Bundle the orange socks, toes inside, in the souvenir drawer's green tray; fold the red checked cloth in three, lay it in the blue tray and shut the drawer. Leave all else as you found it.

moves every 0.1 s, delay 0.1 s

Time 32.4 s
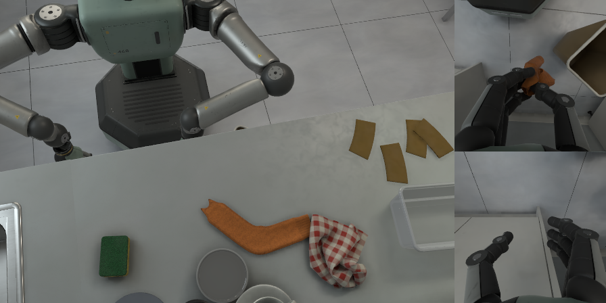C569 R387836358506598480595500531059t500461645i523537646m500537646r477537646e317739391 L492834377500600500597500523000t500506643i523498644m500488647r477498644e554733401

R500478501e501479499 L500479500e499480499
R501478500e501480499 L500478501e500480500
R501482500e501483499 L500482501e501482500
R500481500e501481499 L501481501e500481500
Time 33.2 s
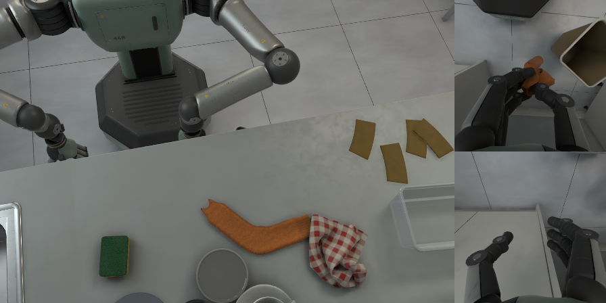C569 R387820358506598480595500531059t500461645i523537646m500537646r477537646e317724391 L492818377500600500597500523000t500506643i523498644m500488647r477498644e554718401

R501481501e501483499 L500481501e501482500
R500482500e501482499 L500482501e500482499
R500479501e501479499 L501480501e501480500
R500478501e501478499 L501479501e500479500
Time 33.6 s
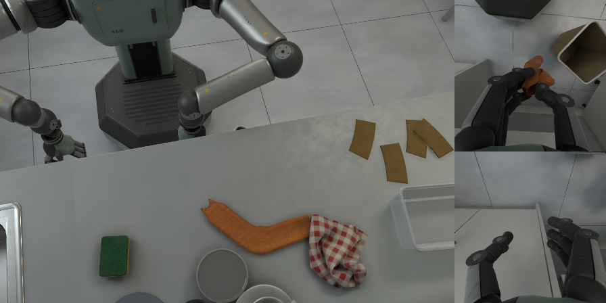C569 R387812358506598480595500531059t500461645i523537646m500537646r477537646e317716391 L491810377500600500597500523000t500506643i523498644m500488647r477498644e554710401

R500480501e501481499 L500481500e501482500
R500483500e501485499 L500483500e499485499
R500482500e501484499 L500482501e500482499
R501478501e501480499 L500478501e501478500
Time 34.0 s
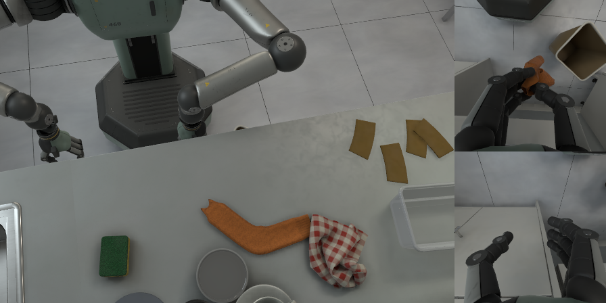C569 R387803358506598480595500531059t500461645i523537646m500537646r477537646e317706391 L492801377500600500597500523000t500506643i523498644m500488647r477498644e554700401

R501478501e501478499 L500478501e500479500
R500481501e501481499 L501481501e500483500
R500482501e501483499 L501482501e500483500
R500482501e501483499 L500483500e501484500
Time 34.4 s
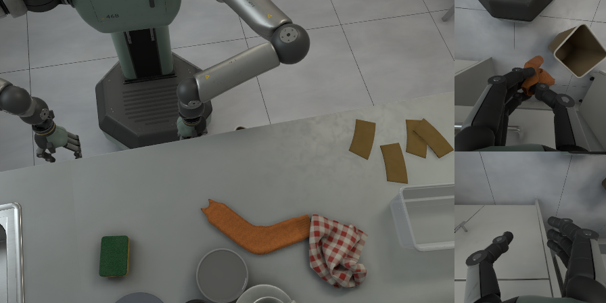C569 R387795358506598480595500531059t500461645i523537646m500537646r477537646e317698391 L492793377500600500597500523000t500506643i523498644m500488647r477498644e554692401

R501483501e501484499 L500484501e501485500
R501483500e501484499 L500483501e500483499
R500480500e501481499 L500480501e500480499
R500477501e501478499 L500477501e501479500
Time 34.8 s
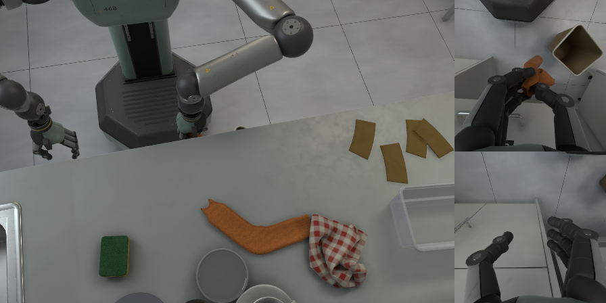C569 R387789358506598480595500531059t500461645i523537646m500537646r477537646e317692391 L491786377500600500597500523000t500506643i523498644m500488647r477498644e554686401

R500477501e501478499 L501478501e500480500
R500479501e501480499 L501479501e500480500
R500481501e501482499 L500481500e501482500
R501482501e501483499 L500482501e500483500
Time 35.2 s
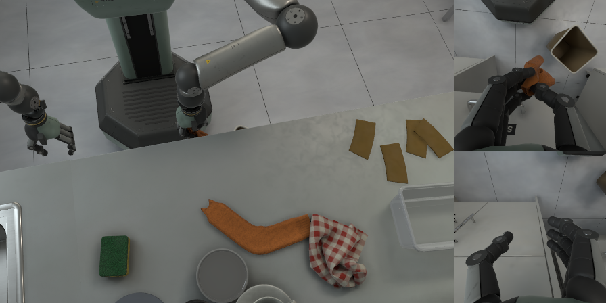C569 R387780358506598480595500531059t500461645i523537646m500537646r477537646e317683391 L492777377500600500597500523000t500506643i523498644m500488647r477498644e554677401

R501483501e501485499 L500484501e500484499
R501481501e501482499 L500482501e500481499
R500478501e501478499 L500478501e501479500
R500478501e501478499 L501478501e500479500
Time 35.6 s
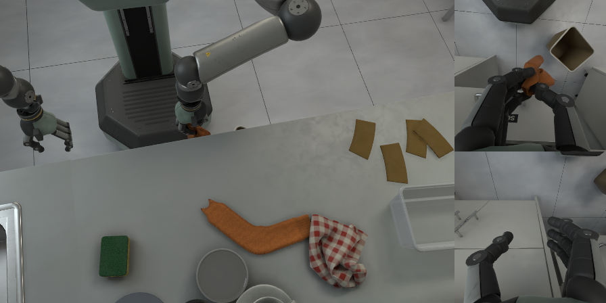C569 R387770358506598480595500531059t500461645i523537646m500537646r477537646e317673391 L491768377500600500597500523000t500506643i523498644m500488647r477498644e554667401

R500480501e501480499 L501480501e500481500
R500481501e501482499 L500482501e501483500
R501483501e501485498 L500484501e500484499
R501487501e502484497 L501487501e500485499
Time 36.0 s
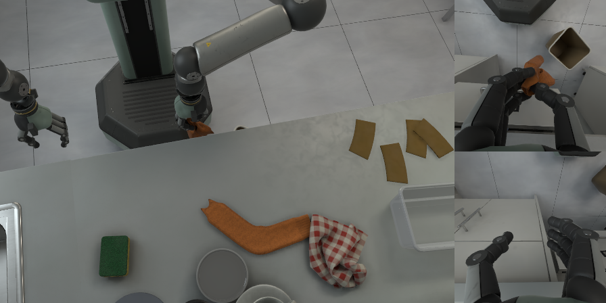C569 R387763358506598480595500531059t500461645i523537646m500537646r477537646e317665391 L491760377500600500597500523000t500506643i523498644m500488647r477498644e554659401

R500491500e502487497 L501491501e500489499
R500494501e501493498 L500494501
hold
hold
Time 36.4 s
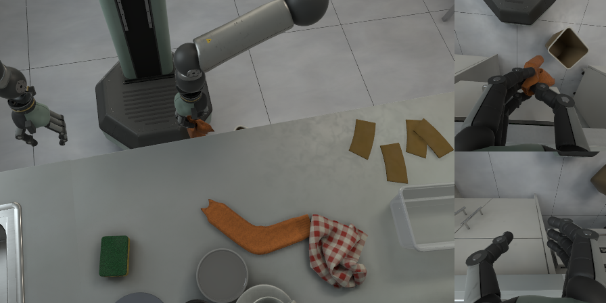C569 R387760358506598480595500531059t500461645i523537646m500537646r477537646e317662391 L491758377500600500597500523000t500506643i523498644m500488647r477498644e554656400

hold
hold
hold
hold
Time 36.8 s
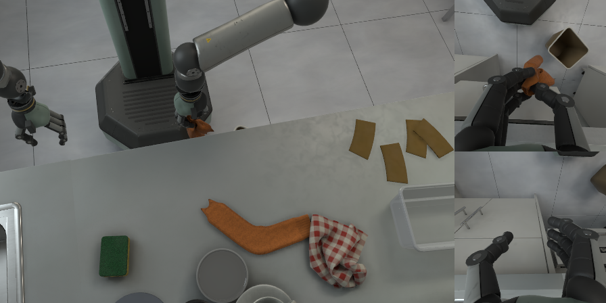C569 R387760358506598480595500531059t500461645i523537646m500537646r477537646e317662391 L491758377500600500597500523000t500506643i523498644m500488647r477498644e554656400

hold
hold
hold
hold
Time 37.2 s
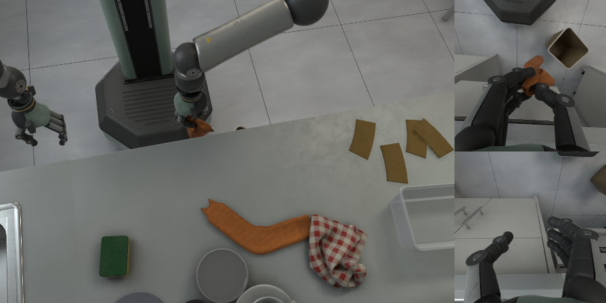C569 R387760358506598480595500531059t500461645i523537646m500537646r477537646e317662391 L491758377500600500597500523000t500506643i523498644m500488647r477498644e554656400

hold
hold
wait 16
R504489500499499500500t500501500 L503489501
R509478500498498499500t500502500i500498500m500498500r500498500 L505476502
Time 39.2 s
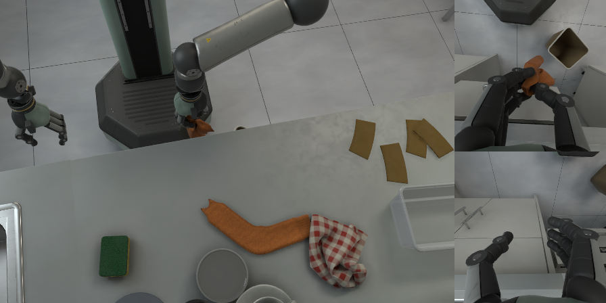C569 R387760358506598480595500531059t500461645i523537646m500537646r477537646e317662391 L492757377500600500597500523000t500506643i523498644m500488647r477498644e554656400

R515465500497498499500t500503500i500499500m500499500r500499500 L507461503e505466510
R519456499497497499500t500508499i500496500m500496500r500496500 L509451504e504452515
R522451497497496499500t500502500i500498500m500498500r500498500 L510446504e506452520
R524452497497496498500t500503500i500498500m500498500r500498500 L510446504501499501500e505455524
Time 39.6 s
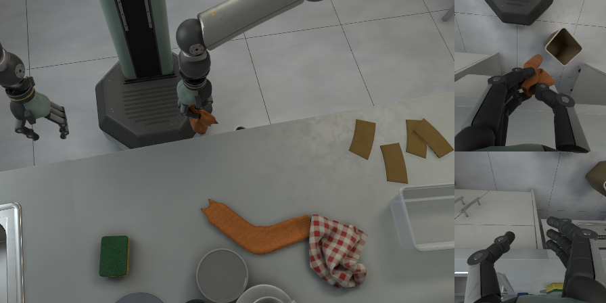C569 R395742357509597476593500536052t500466644i523535646m500535646r477535646e320654389 L495737378500600500597500523000t500506643i523498644m500488647r477498644e557638407

R530455494496495498500t500512498i500493499m500493499r500493499e519469487 L511444503e503456526
R535462490495496498500t500503500i500497500m500497500r500497500e526468483 L511445504e500457528
R542471486495496498500i500499500m500499500r500499500e532475478 L512445502e498461529
R545482483496497498500t500504500i500498500m500498500r500498500e536484476 L515448499e496464529
